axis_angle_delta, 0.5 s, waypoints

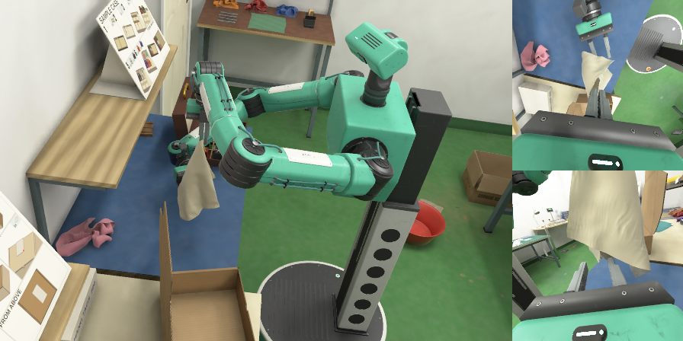R 544 87 922, -54 84 -7, 84 55 0, 39. L 550 110 1149, -1 14 -99, -99 -10 -1, 2. Base. Camera 417 1350 2007, -3 -79 -61, -99 -6 13

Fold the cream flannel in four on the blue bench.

right position: -1.7 2.8 0.0; rotation: -0.01 0.08 1.00 1.6
left position: 0.0 0.0 0.0; gripper: 0.3
base: 0.0 0.0 0.0
